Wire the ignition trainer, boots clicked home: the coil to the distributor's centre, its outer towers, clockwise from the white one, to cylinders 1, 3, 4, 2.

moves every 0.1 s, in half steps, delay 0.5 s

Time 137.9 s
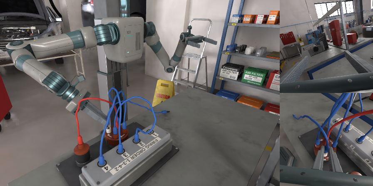C526 R466611402572570498498500400015e355547458 L619550539535507406407510466128e576619639

hold
hold
hold
hold
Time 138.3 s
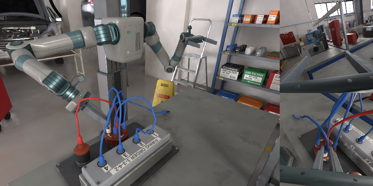C526 R467611402572570498498500400016e355547458 L619550539535507407407510466128e576619639

hold
hold
hold
hold
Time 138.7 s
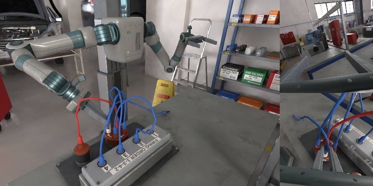C526 R467611402572570498498500400016e355547458 L619550539535507407407510466128e576619639

hold
hold
hold
R500498503501500498500
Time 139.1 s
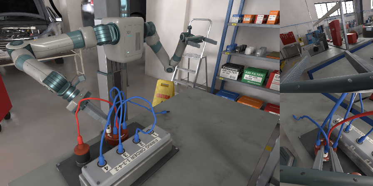C526 R467611402572570498498500400016e355547458 L619550539535507406407510466128e576619639

R500502503503500497500
R502508504
R502510504
R500512503
R500512503
R500512503
R500512503
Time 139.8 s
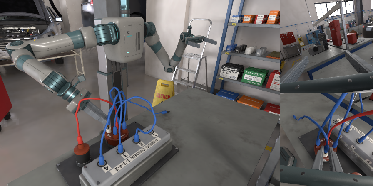C526 R467611403572569499498500400016e355547458 L619550539535507407407510466128e576619639

R500512503
R500514503
R500516503
R500518503500500500500
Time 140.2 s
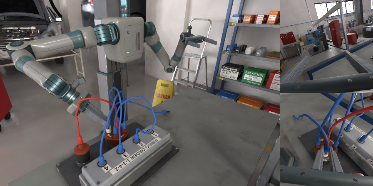C526 R467614403573569499498501400016e356547458 L619550539535507407407510466128e576619639

R500522503
R500524503
R500528503
R500528503
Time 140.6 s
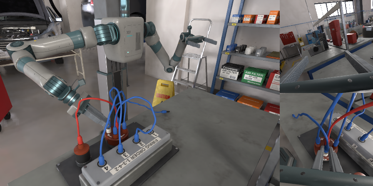C526 R467615403573568499498501400016e356548457 L619550539535507406407510466128e576619639

R500530503
R500500500500500500500
hold
hold
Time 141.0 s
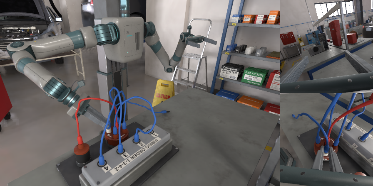C526 R467617403574567498497500400016e356548458 L618550539535507406406510466128e576619639

R503500500500500503500
hold
hold
hold
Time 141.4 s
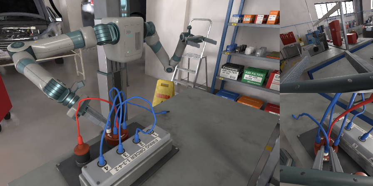C526 R467617403575566498497500400016e356549458 L618550540535507406407510466128e576619639

R499498502500500500500
hold
hold
hold
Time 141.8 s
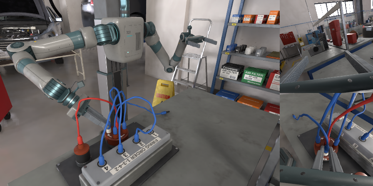C526 R467617403574567499498501400017e356548458 L619550539535507406407510466128e576619639

hold
R500498503500500500500
hold
hold
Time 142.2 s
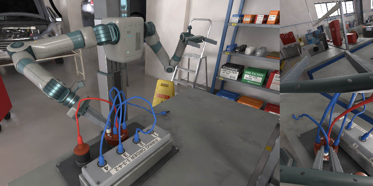C526 R467617403574567499498501400016e356548458 L619550539535507407407510466128e576619639

R500498503500500500510
R499498502500500500509
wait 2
R495494503500500503500
R482484503498500512500
R465470502498500524500
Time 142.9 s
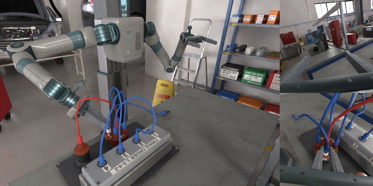C526 R467617403575567499498501400026e356548458 L619550539535507407407510466128e576619639

R448454501499500536500
R436442502503504541500
R438434504511514534500
R450428511518528525500e489478514
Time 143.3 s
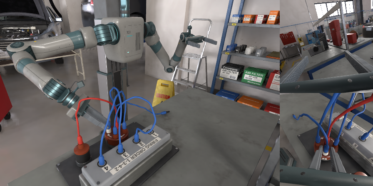C526 R466617402574567499498501400025e356548458 L619550539535507407407510466128e576619639

R476414527528542520500e496484505
R502400545532552518500
R523392557536558519500
R538396564539560519500
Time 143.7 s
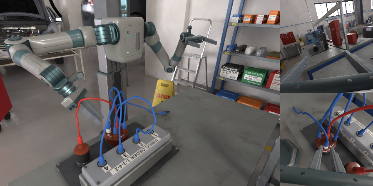C526 R458609403560580499497501400025e355542459 L619550539535507407407510466128e576619639

R560416569539562519500
R580442573539562519500e561482418
R600478571539562519500
R608506564539560519500
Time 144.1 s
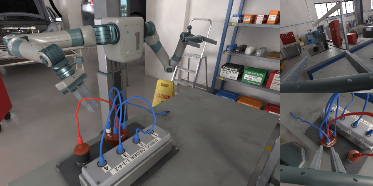C526 R454595407549587498471514405025e353538460 L618550539535507407407510466128e576619639

R611530557540562517500
R609544553539562516503
R607554549539562516500
R607560546537562518503
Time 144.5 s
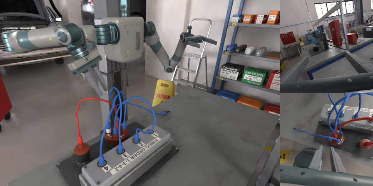C526 R464582418539592502438528427025e359533451 L619550539535507407407510466128e575619639

R607564543537562518500
R607566543537562518504
R604564543537562518500
R603564545537562518503e612522454
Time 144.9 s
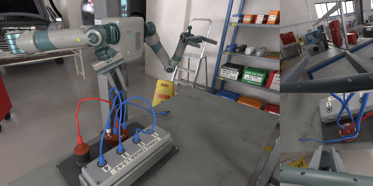C526 R483587427531594511414533462028e376532434 L619550539535507407407510466128e576619639

R602564549537562518500e608522462
R601562554536562516503
R598560560536562516500
R593560566536562516503
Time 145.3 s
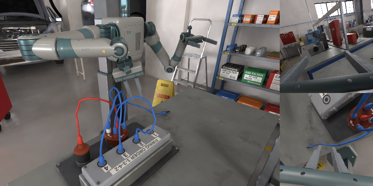C526 R502598434527594521404527502036e396534421 L619550539535507407407510466128e576619639

R585558577536562516500
R571556581536560516500
R555554575533554514500
R538554562527544511500
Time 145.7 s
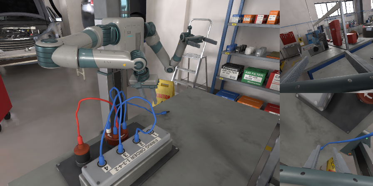C526 R519609442526591533410511541042e415538414 L619550539535507407407510466128e576619639

R523550545519534508500
R512542530513522506500
R505526517507514501500
R499512507503506500500
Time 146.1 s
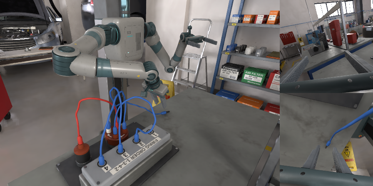C526 R534620455530586541430490571045e430545411 L619550539535507407407510466128e576619639

hold
R499500502
hold
hold
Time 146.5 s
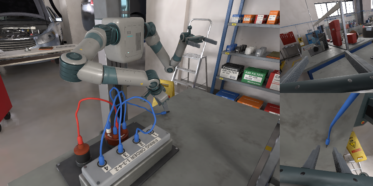C526 R538628462534583545445478581045e435551412 L619550539535507407407510466128e576619639

hold
hold
R497498500
hold
hold
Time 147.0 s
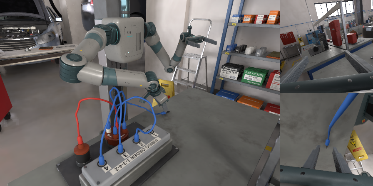C526 R538629462535582545447478582045e435552412 L619550539535507407407510466128e576619639

hold
R501508506498498496497
R501518511496498492500e502504501
R502532520492496488496
R504538524490496484493
R505544525491496485500
R505542522494498488500
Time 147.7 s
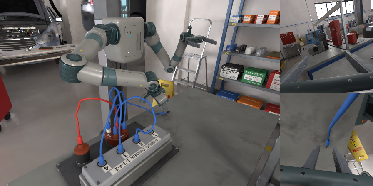C526 R538629462535582545446478582042e435552412 L619550539535507406406510466128e576619639

R505536517495498493500
R504528511
R502516507
R500508503500500500497
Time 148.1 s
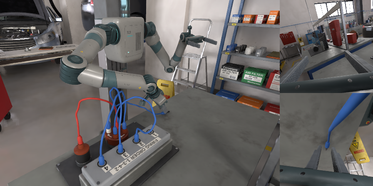C526 R539635465539582542443485581035e435554412 L619550539535507406406510466128e576619639

hold
R499500502500500500469
R499498502
hold
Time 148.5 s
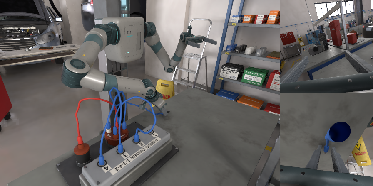C526 R540641468542581541442490581035e435558413 L619550539535507407406510466128e576619639

hold
hold
hold
R499476502
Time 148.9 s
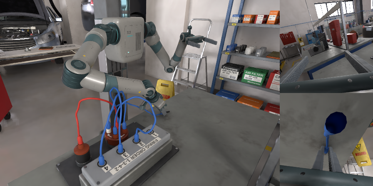C526 R540642468542581541442489581014e436559413 L619550539535507406406510466128e576619639

R497454497
R491438480491498505500
R483434455480492515500
R472428420466486529500e525428485
R462422392456482539500e541412484
R456414374446480544500
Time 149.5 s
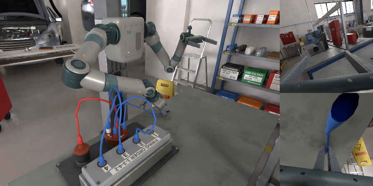C526 R540640468542581541442489581011e436558413 L619550539535507406406510466128e576619639

R451408370444480547500
R450406371441480547500
R451406373441480547500
R453412374441480547500e573424505
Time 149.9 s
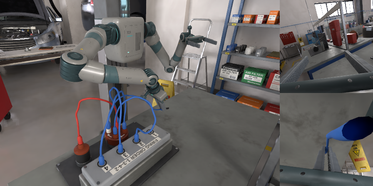C526 R537629459532589532439494579011e436551412 L619550539535507407407510466128e576619639

R455420375441480550500
R456432374440480549500
R457442375441480547500
R457456375442480546500
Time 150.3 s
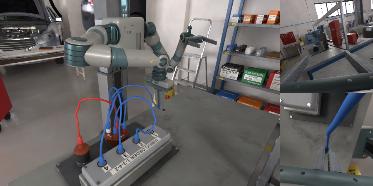C526 R529614437506600504430501572011e443536410 L619550539535507407407510466128e576619639

R459468379446480544500e549482509
R464484398457484534500
R472498420470490524500
R481510451
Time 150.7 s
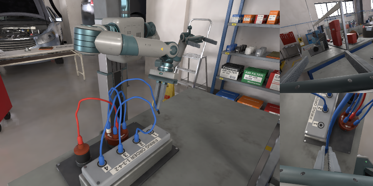C526 R521602416480593470422503562011e454525411 L619550539535507407407510466128e576619639

R487514471
R493510489497498500500
hold
hold
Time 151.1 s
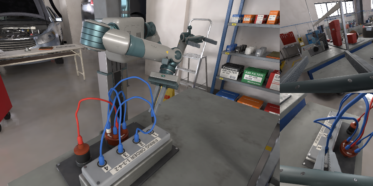C526 R515597397465574443415501553011e460521412 L619550539535507407407510466128e576619639

hold
R499500502
R499504502
R499508502
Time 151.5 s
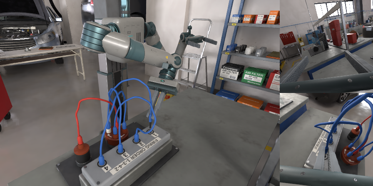C526 R513599392463570439415500552011e461522412 L619550539535507407407510466128e576619639

R499510502499500502500
R499512502
R497512500
R497512500
R497512500
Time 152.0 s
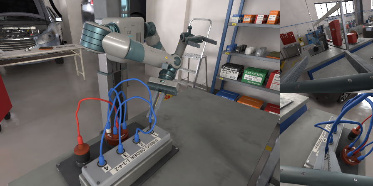C526 R513600392463570439414500552011e461523412 L619550539535507406406510466128e576619639

R499514502
R499514502
R499512502
R499512502
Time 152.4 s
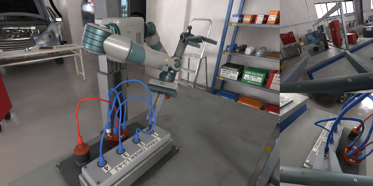C526 R513602392463570439414500552013e462524412 L619550539535507406406510466128e576619639

R497512503
R499514502
R499514502
R499512502
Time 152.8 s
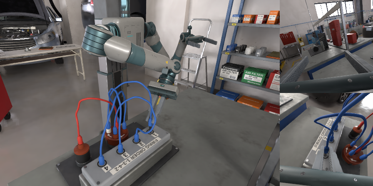C526 R513605392463570439414500552016e462526412 L619550539535507406406510466128e576619639

R499512502
R499514502
R499518502
R499518502
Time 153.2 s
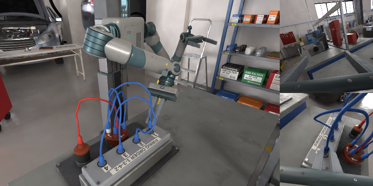C526 R513607392463570439414500552016e462527412 L619550539535507406406510466128e576619639

R499518502
R499520502
R497524500
R497526500
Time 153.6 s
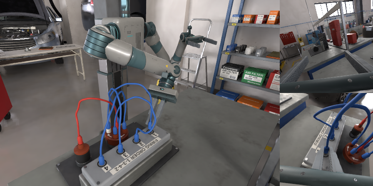C526 R513609392462569438415500552017e463528412 L619550539535507406407510466128e576619639

R497524500503500500500
R497522500
R497522500
R497522500
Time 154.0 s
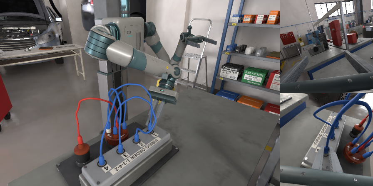C526 R513611392462568438415500552017e464530412 L619550539535507406406510466128e576619639

R497526500
R497530500
R500502497500500500500
hold
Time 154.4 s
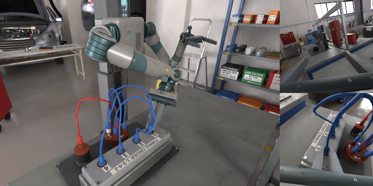C526 R513613392462568438415500552017e465531412 L619550539535507406406510466128e576619639

hold
hold
hold
R497498500500500500500
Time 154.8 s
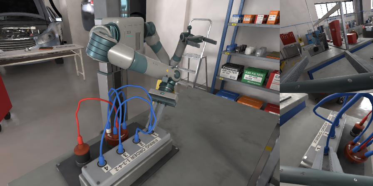C526 R513614392461568437415500552017e465532412 L619550540535507406406510466128e576619639

hold
hold
hold
hold
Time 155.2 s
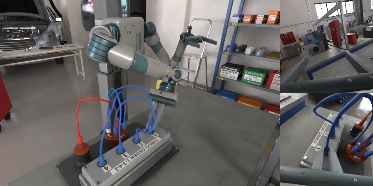C526 R513613392461568438415499553017e465532412 L619550539535507406406510466128e576619639

R499498502
hold
hold
hold
R499498502500500500510
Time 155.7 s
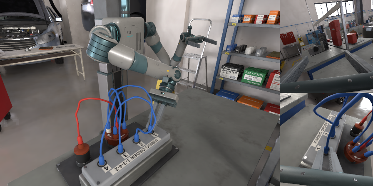C526 R513613392461568438415499553017e465532412 L619550539535507407407510466128e576619639

R499498502500500500509
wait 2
R502492507503500497500
R509482518513500490500
R519466534524500483500
R528450548533500478500
